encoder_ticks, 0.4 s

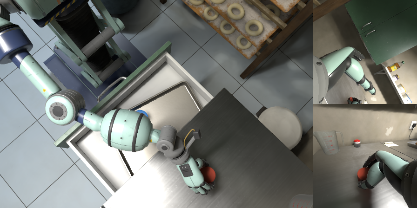R joints 72 8 -64 47 22 -50 93, 839 -69 180, 43 40 -81, 81 -57 14, 49, tips 15 15 125, 21 78 125, 4 79 125, -13 75 121. L joints 34 33 5 146 27 -75 119, 497 236 523, 68 -72 16, -73 -69 0, 96, tips 15 12 123, 21 -106 124, 4 -106 125, -13 -107 122. Torso joints 349. Camera 696 -169 1105, -16 15 -98, 69 72 0
2872,2140,1314,2578,2302,1481,3102,49,15,15,125,21,78,125,4,79,125,-13,75,121,2440,2419,2108,3705,2359,1189,3403,96,15,12,123,21,-106,124,4,-106,125,-13,-107,122,349

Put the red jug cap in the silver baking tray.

2827,2183,1320,2847,2232,1234,3233,46,15,17,125,21,77,126,4,78,125,-13,74,121,2439,2419,2108,3706,2359,1189,3403,96,15,12,123,21,-106,124,4,-106,125,-13,-107,122,349
